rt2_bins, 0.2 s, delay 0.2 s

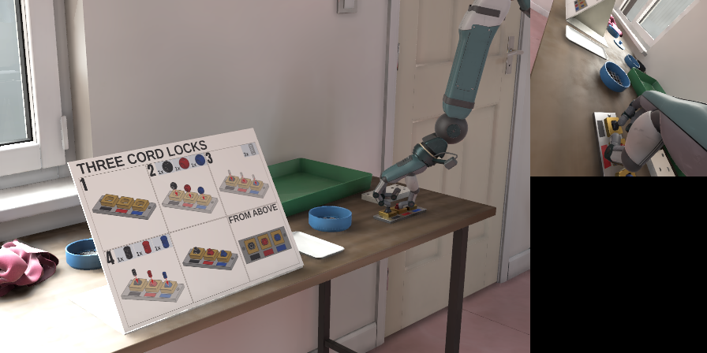R 550 59 22, 6 -2 -100, 99 13 6, 8, tips 18 31 106, 18 64 107, 6 43 74. Base. Camera 551 1752 563, 18 -95 -27, -98 -18 0

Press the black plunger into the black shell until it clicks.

0 128 127 127 128 128 128 235 128 128 128 128 128 128 128 128 128 128 128 128
